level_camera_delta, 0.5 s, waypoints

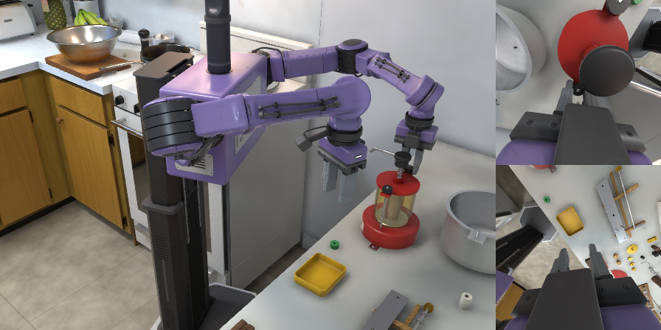R 189 562 839, 0 100 0, 49 0 -87, 41. L 432 658 1098, 0 100 0, -87 0 50, 22. Base. Camera 1662, 0 51 86, 100 0 0

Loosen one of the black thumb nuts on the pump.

R500499501 L499500501500350500478 B500500500
